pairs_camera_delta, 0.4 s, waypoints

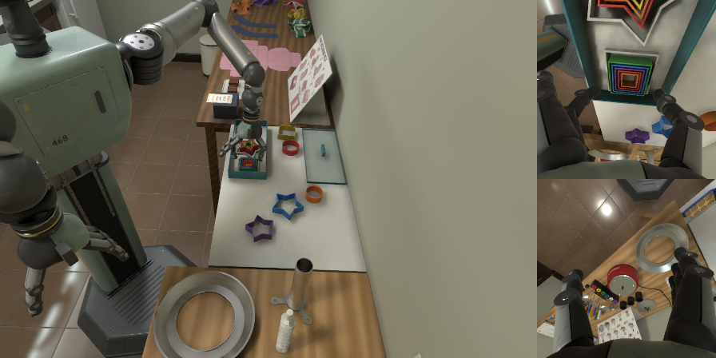R -335 170 574, -5 71 70, 61 -53 58, 126, tips 0 -75 145, 23 74 147, 0 74 147, -23 74 147. L -80 -87 1254, -11 83 55, 99 9 6, 77, tips 0 49 145, 23 -98 133, 0 -46 147, -23 -100 132. Base. Camera 896, 5 -71 -70

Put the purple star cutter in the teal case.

R: position x=+1 y=+0 z=+0 rotation rx=+0.0 ry=+0.0 rz=-0.1 | L: position x=+29 y=+95 z=-101 rotation rx=+4.7 ry=+7.5 rz=+6.9 grip=-1 thumb thumb_x=+0 thumb_y=-1 thumb_z=+0 index index_x=+0 index_y=-5 index_z=-4 middle middle_x=+0 middle_y=-1 middle_z=+0 ring ring_x=+0 ring_y=-2 ring_z=-2 | base forward=+0 left=+0 turn_left=+0.0
